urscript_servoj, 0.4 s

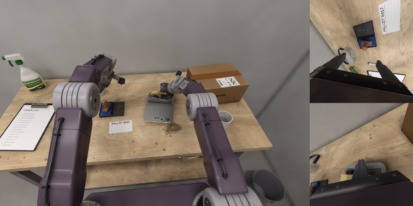R joints 0 76 47 44 22 148, 740 -122 63, 62 26 -74, 4 -95 -30, 0. L joints -6 54 57 -26 53 81, 648 216 183, 35 32 -88, -86 49 -16, 110. Torso joints 764. Camera 23 -7 773, 66 -6 -75, -9 -100 0
servoj([0.0032, 1.3271, 0.8239, 0.7621, 0.3864, 2.5768]) # right
rq_move(255) # right
servoj([-0.1084, 0.9361, 0.9978, -0.4567, 0.9203, 1.4223]) # left
rq_move(0) # left
set_torso([0.764])

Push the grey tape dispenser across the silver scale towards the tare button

servoj([-0.0106, 1.1854, 1.1527, 1.1912, 0.2762, 2.1298]) # right
servoj([-0.1084, 0.9344, 1.0001, -0.4570, 0.9191, 1.4226]) # left
